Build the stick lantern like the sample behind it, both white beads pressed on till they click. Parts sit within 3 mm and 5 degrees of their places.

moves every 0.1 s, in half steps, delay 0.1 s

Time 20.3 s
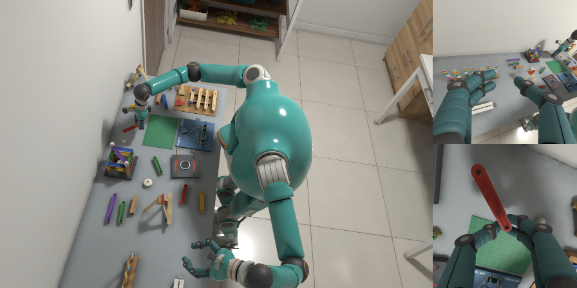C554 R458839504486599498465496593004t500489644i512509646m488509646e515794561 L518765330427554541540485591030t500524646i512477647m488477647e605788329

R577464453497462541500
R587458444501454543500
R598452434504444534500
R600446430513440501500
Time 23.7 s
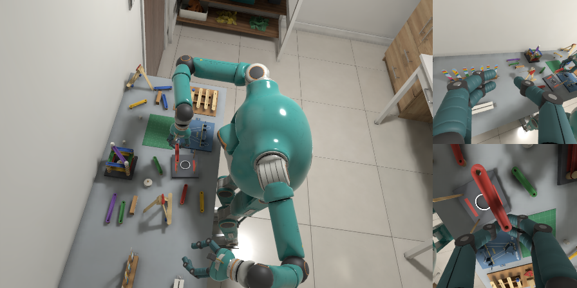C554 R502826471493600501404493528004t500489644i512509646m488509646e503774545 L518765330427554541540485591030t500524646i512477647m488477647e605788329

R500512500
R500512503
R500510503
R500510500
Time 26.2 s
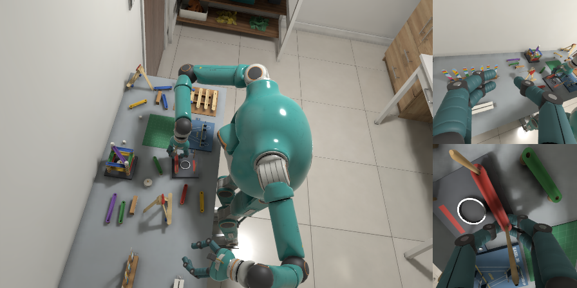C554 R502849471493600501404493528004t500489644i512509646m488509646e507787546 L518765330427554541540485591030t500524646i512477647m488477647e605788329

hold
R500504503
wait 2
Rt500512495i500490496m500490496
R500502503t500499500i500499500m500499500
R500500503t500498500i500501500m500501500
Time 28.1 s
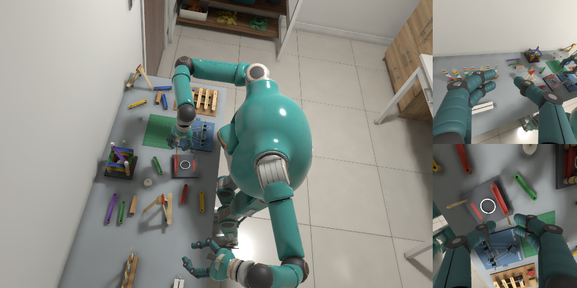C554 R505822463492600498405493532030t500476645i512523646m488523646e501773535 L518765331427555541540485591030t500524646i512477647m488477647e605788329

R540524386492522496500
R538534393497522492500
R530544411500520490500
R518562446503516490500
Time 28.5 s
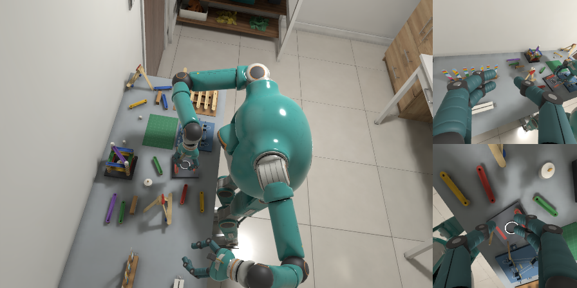C554 R514827440495600497411497546030t500476645i512523646m488523646e502778513 L518765330427555541540485591030t500524646i512477647m488477647e605788329

R507574478504512492500
R501564494502506496500
R500544500502502499500
R500522500
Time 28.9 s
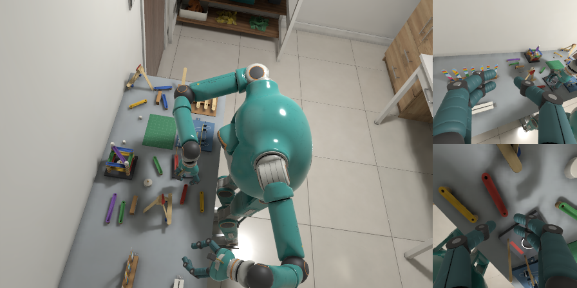C554 R516841435500600500415500552030t500476645i512523646m488523646e504786509 L518765331427555541540485591030t500524646i512477647m488477647e605788329

hold
R500500500
hold
hold
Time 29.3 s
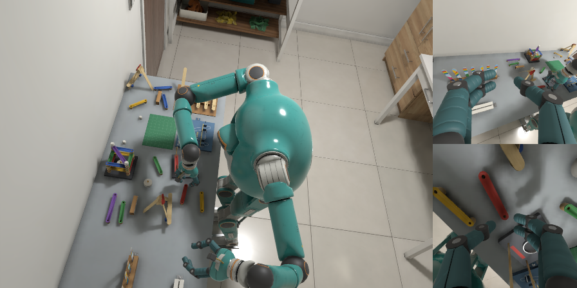C554 R516842435500600500415500552030t500476645i512523646m488523646e505786509 L518765330427554541540485591030t500524646i512477647m488477647e605788329

hold
R500506500t500502500i500499500m500499500
R502514499t500510497i500492498m500492498
R503526498t500502500i500498500m500498500e503506498
R505536497500498500500t500511497i500491498m500491498
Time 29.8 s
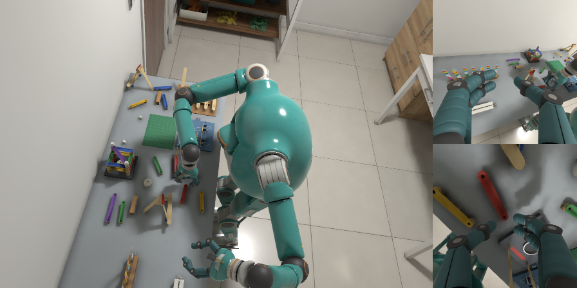C554 R516844435500600500415500552021t500481644i512519646m488519645e505787509 L518765330427554541540485591030t500524646i512477647m488477647e605788329

R503536498t500497501i500502501m500502501
R500532500i500502501m500502501
R498522501t500494502
R500514500
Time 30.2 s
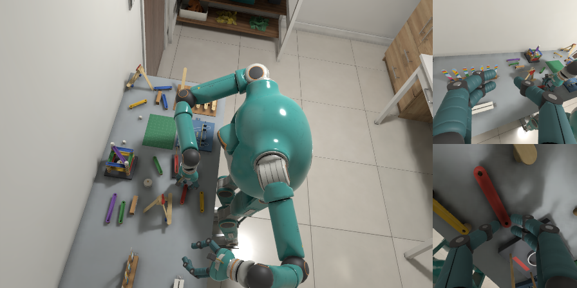C554 R516852434500600500414500552022t500480645i512519646m488519646e506790509 L518765330427554541540485591030t500524646i512477647m488477647e605788329

hold
R500502500
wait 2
Rt500504500i500495500m500496500
hold
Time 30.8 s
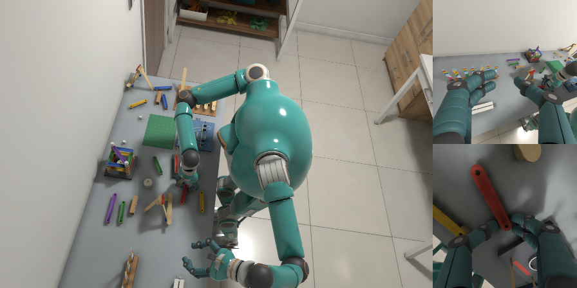C554 R516852434500600500414500552023t500479645i512519647m488519646e506790509 L518765330427555541540485591030t500524646i512477647m488477647e605788329

Rt500504500i500495500m500495500
Rt500504500i500495500m500495500
Rt500504500i500495500m500495500
Rt500504500i500495500m500495500
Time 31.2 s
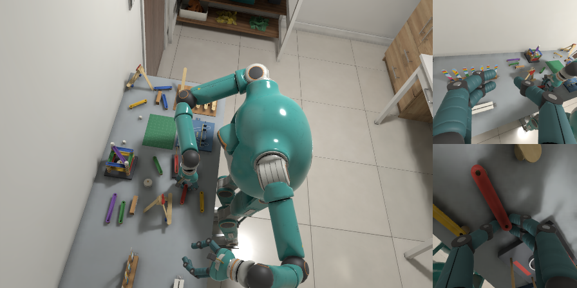C554 R516852434500600500414500552012t500484645i512513647m488513646e506790509 L518765330427554541540485591030t500524646i512477647m488477647e605788329

Rt500504500i500495500m500495500
Rt500499500i500495500m500495500
Rt500505498i500496498m500497498
Rt500516493i500489495m500490495
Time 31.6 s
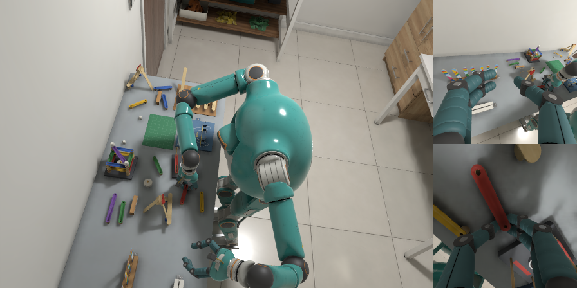C554 R516852434500600500414500552008t500485646i512510647m488509647e506790509 L518765331427555541540485591030t500524646i512477647m488477647e605788329

Rt500525487i500483491m500484491
Rt500526486i500482491m500482491
Ri500481490m500481491
hold
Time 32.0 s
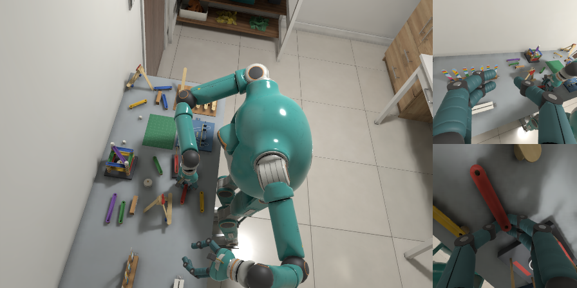C554 R516853434500600500414500552004t500488644i512509646m488509646e506791509 L518765330427554541540485591030t500524646i512477647m488477647e605788329

hold
R500484500
R500464500
R501440502
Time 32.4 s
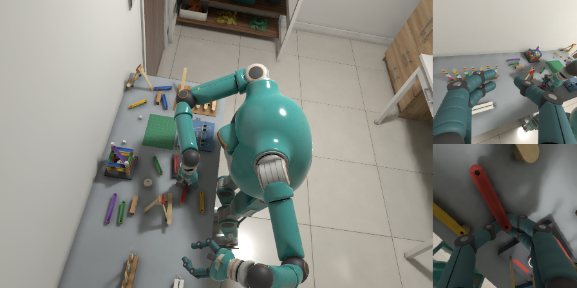C554 R516849435500600500414500552004t500488644i512509646m488509646e506789509 L518765330427554541540485591030t500524646i512477647m488477647e605788329

R503428505500496500500
R503436508500478500500
R503452508499458498500
R503466508500438497500
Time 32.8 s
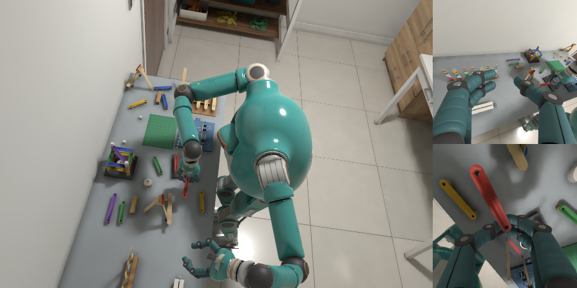C554 R517836436500600500407500537004t500488644i512509646m488509646e503782510 L518765330427554541540485591030t500524646i512477647m488477647e605788329

R501472509502426499500e492466506
R503476508499418498500e492468506
R502478506499416498500
R503482508500416497500
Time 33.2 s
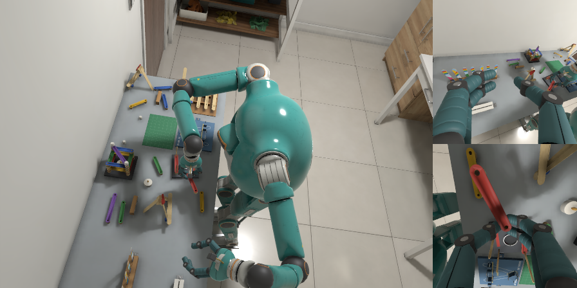C554 R517831438501600500402501479004t500488644i512509646m488509646e502776512 L518765330427555541540485591030t500524646i512477647m488477647e605788329

R503480508499416498500
R503482508499414498500
R501482509499414498500
R502484510498412497500
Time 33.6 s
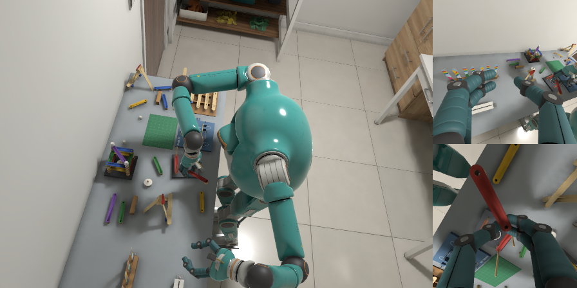C554 R518827440502600500433501425004t500488644i512509646m488509646e501772513 L518765330427554541540485591030t500524646i512477647m488477647e605788329

R502484510498412497500
R504484509499412498500
R502484510499412498500
R502486510498412497500e497482510
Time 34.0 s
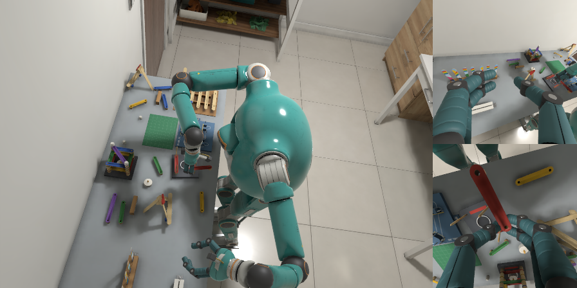C554 R518823442503600501493501400004t500488644i512509646m488509646e500770515 L518765330427554541540485591030t500524646i512477647m488477647e605788329

R504486512496414498500
R504484512496414498500
R505484514496416498500
R505484514497416500500
